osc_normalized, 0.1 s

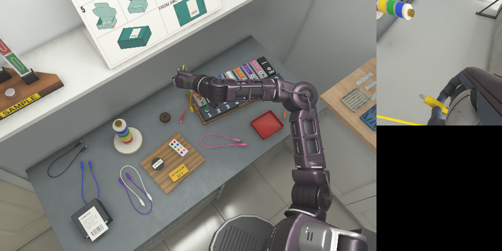R 615 -395 427, 46 -74 -48, 85 53 0, 0, tips 15 30 90, 15 48 92, 5 38 53, -9 36 47, -19 35 43. Base. Camera 337 133 1261, 19 -38 -91, -91 -41 -2

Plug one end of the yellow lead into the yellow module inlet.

[0.002, -0.015, 0.000, -0.031, -0.016, 0.025, 1.00, 0.000, 0.000, 0.000, 0.000, 0.000, 0.000, 0.000, 0.000, 0.000, 0.000, 0.000, 0.000, 0.000, 0.000, 0.000, 0.000, 0.000, 0.000]
